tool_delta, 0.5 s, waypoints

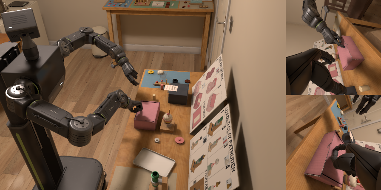R -65 954 1059, 34 92 -21, 46 3 89, 0, tips 27 66 79, 26 92 102, 5 34 54, -8 32 49, -18 32 46. L -75 869 1267, 64 77 -6, -5 12 99, 67, tips 13 0 105, 20 -79 106, 5 -80 105, -8 -34 55, -18 -33 50. Base. Camera 1029, -2 61 79, 100 4 0

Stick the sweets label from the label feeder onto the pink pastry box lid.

R486495476494499501500t501500500i499499500m500500500r500500500l500500500 L484512512511503473470t500485500i500515500m500516500r500500499l500500499 B500500500
